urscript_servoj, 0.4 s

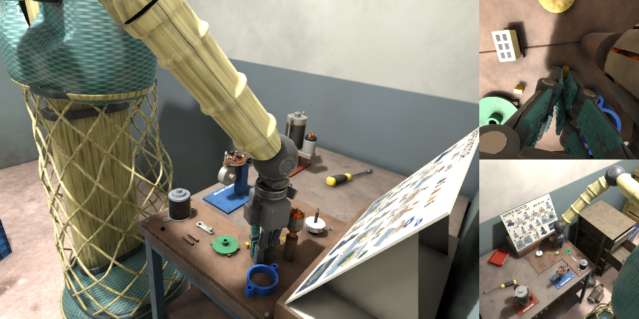R joints 99 14 39 92 102 42 1, 730 -32 25, 0 0 -100, 92 -38 0, 5. Torso joints 820. Base. Camera 1003 -466 490, -57 69 -43, 75 66 6
servoj([1.7301, 0.2376, 0.6815, 1.5996, 1.7751, 0.7263, 0.0175])
rq_move(244)
set_torso([0.820])
set_base([0.000, 0.000, 0.0000])

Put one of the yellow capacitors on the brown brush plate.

servoj([1.7734, 0.2488, 0.6896, 1.6466, 1.7814, 0.7418, 0.0385])
rq_move(255)
set_base([0.000, 0.000, -0.0001])
